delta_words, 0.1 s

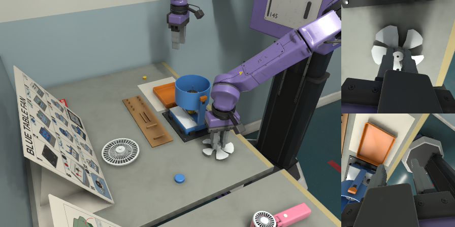R 33 461 1062, 0 100 0, 41 0 91, 50. L 156 634 663, 0 100 0, 98 0 20, 20. Base. Camera 668, 0 61 79, 100 0 0

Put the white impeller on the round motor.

R right 0 L left 3 up 54 away 5 cw 2 close 20 B500500500
